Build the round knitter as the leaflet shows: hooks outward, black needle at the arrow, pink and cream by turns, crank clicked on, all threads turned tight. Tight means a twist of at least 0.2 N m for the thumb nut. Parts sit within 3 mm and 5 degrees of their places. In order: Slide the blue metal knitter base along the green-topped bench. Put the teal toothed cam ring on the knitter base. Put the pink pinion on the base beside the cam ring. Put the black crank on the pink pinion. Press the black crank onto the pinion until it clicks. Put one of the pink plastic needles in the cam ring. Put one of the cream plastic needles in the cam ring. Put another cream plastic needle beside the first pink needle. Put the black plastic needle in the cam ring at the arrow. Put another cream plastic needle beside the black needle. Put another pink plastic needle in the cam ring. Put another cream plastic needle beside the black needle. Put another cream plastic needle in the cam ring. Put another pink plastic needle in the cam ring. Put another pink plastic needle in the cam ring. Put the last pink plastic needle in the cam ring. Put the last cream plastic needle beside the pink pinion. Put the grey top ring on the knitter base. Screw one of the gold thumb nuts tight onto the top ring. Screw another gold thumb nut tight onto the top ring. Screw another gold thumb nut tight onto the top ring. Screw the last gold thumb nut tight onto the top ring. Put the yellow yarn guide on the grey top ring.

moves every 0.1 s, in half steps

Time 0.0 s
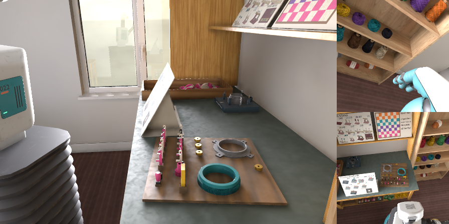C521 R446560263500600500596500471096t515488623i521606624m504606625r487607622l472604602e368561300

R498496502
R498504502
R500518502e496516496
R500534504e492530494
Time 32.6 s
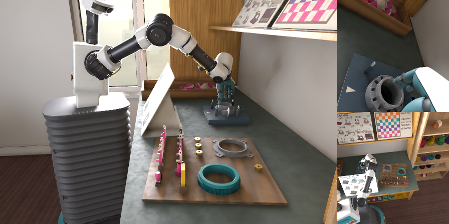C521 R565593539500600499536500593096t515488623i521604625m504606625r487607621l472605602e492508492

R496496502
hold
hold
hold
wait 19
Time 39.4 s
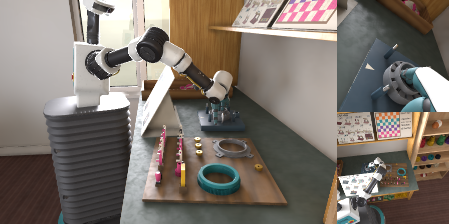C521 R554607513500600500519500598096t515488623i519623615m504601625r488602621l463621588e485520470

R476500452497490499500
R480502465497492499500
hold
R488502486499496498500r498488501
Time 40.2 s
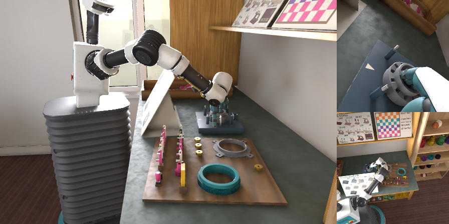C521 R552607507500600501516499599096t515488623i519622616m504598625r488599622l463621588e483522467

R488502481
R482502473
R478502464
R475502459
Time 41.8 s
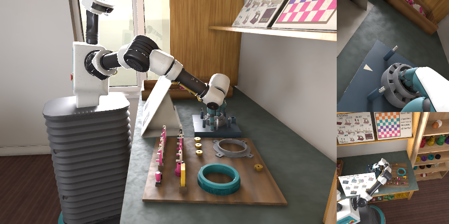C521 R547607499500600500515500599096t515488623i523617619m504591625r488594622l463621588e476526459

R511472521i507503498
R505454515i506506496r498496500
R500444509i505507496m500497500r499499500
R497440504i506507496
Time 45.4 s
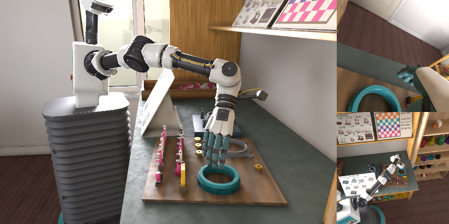C521 R541597408500600500466500406096t515474615i521620616m504620617r488620613l471617592e477526460

R499566480499486498500
R497546499499496498500
hold
hold
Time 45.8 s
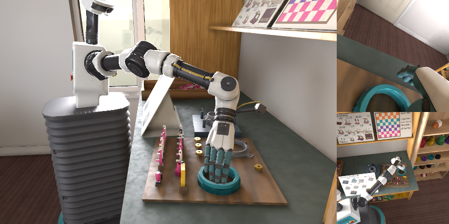C521 R541606407500600500469500405096t515474615i521620616m504620617r488620613l471617592e478530459

hold
hold
hold
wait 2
R493494504
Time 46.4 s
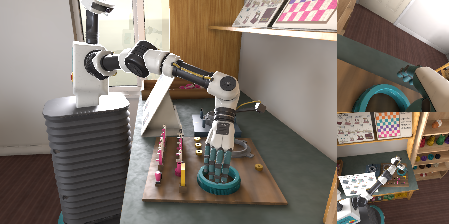C521 R541606407500600500469500405096t515474615i521620616m504620617r488620613l471617592e478530459

hold
hold
hold
R492510502
R490524503
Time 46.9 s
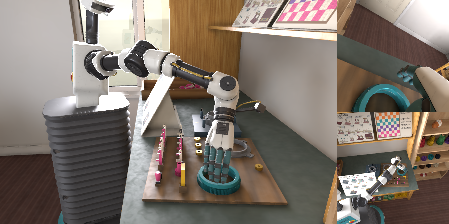C521 R541606407500600500469500405096t515474615i521620616m504620617r488620613l471617592e477530459

R490534503
R493530504
R493516504
R495502503
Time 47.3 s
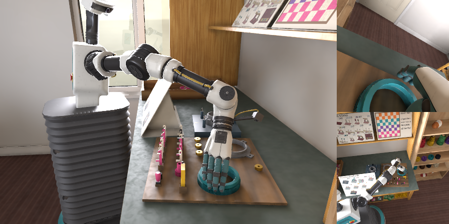C521 R540613407500600500469500405096t515474615i521620616m504620617r488620613l471617592e478533459

hold
hold
hold
R495496503t487502501i501495504m500493505r499493505
Rt488512506m500488504r498487505
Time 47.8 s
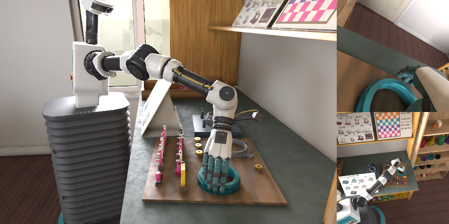C521 R540613407500600500469500405096t508474616i521618618m504617619r487617616l471617592e479533459

Rt488517506i501495503m500487503r498487505
Rt494520505i501500500m500487502r499487504
Rt494522505m499487502r500487503
Ri500500501
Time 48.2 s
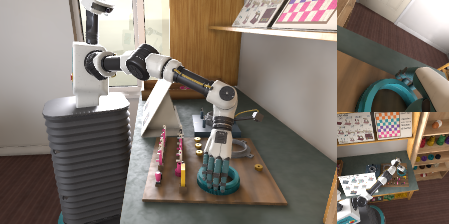C521 R540612407500600500469500405096t502481618i522616619m504612620r485609619l471617592e479533459

Rt498520506i500500501
Ri500501500
Rt500521507i500502499
Rt500522507
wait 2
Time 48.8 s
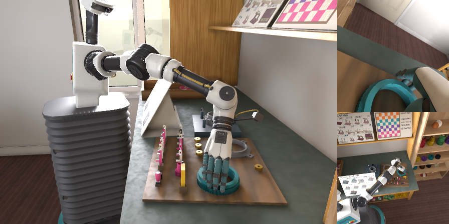C521 R540612407500600500469500405096t501480617i522618619m503611621r485608619l471617593e479533459

R495466503
R495434503
R496396504500502500500
R492384511500506500500
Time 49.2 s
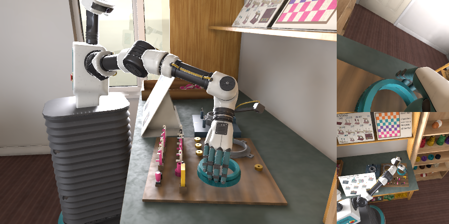C521 R540603407500600500469500405096t502480618i522618619m503611621r485608619l471617593e475529458

R488400539500526500500
R485432572500548500500
R482466598501564502500
R482484607501570502500
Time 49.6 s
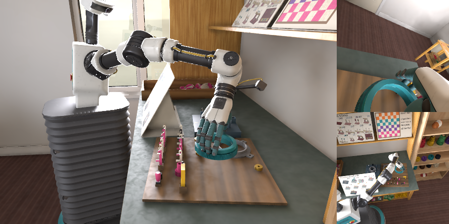C521 R538588418501600500445500417096t502480618i522618619m503611621r485608619l471617593e477522461

R482496607501570502500
R483498609500572500500
R484498606500570500500
R487498607503570501500
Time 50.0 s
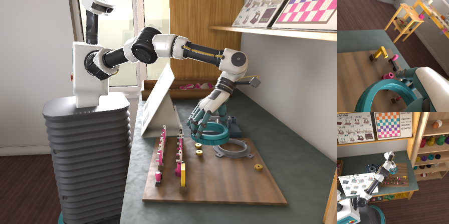C521 R536588438500600499413500450096t502480618i522618619m503611621r485608619l471617593e483520468

R489498608503572501500
R493498606503572501500
R496498603502572499500
R499496597502572499500
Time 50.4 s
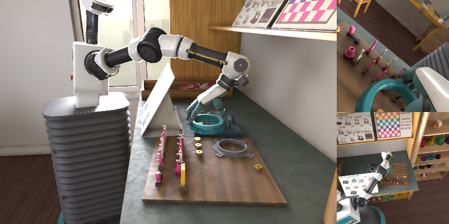C521 R535588458500600499400500495096t502480618i522618619m503611621r485608619l471617593e486520472

R502498593502572499500
R505498587503570501500
R508498583503570501500
R513498579502572499500
